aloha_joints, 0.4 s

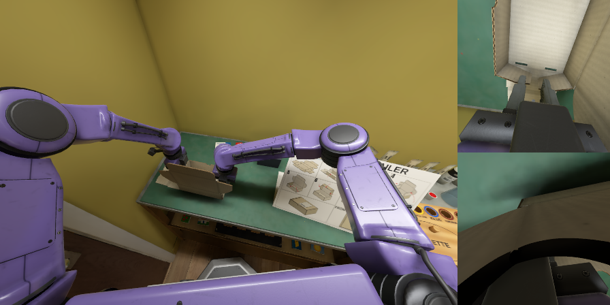R joints 97 17 62 94 -64 -74 -66, 463 -20 887, 1 2 -100, 32 95 2, 16. L joints 128 7 16 94 -17 -44 -70, 531 176 926, 3 0 -100, -94 33 -3, 29. Torso joints 804. Base. Head -5 50. Camera 122 -8 1516, 64 -6 -76, -9 -100 0
[2.232, 0.114, 0.287, 1.636, -0.294, -0.763, -1.222, 0.31, 1.688, 0.294, 1.083, 1.639, -1.118, -1.292, -1.156, 0.17, 0.804, 0.000, 0.000, 0.000, -0.087, 0.873]

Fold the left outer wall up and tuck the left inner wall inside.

[2.204, 0.114, 0.291, 1.612, -0.289, -0.770, -1.227, 0.32, 1.679, 0.284, 1.079, 1.614, -1.101, -1.304, -1.172, 0.07, 0.803, 0.000, 0.000, 0.000, -0.087, 0.873]
